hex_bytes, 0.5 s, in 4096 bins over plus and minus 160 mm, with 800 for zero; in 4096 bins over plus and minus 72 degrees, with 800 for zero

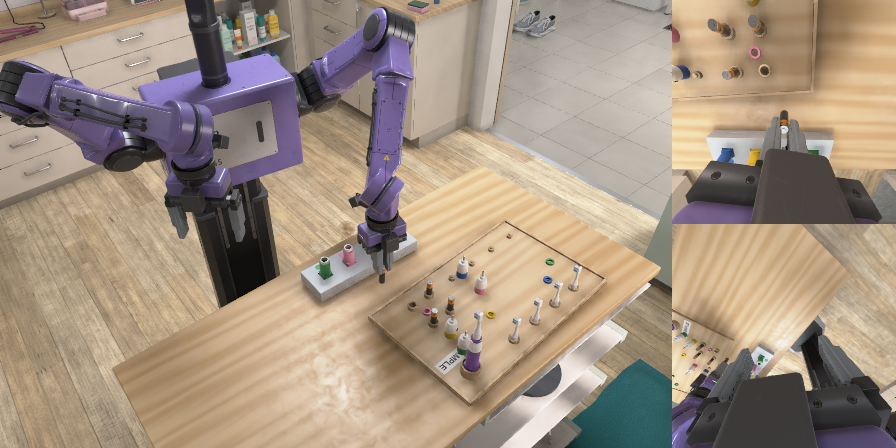R -254 638 735, 0 100 0, -99 0 13, 94. L 59 883 875, 1 100 -1, -90 0 -43, 13. Base. Camera 1004, -3 65 76, 100 5 0

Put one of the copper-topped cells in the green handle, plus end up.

800800800800800800000459B926BA7FC8049DCFFF800800800
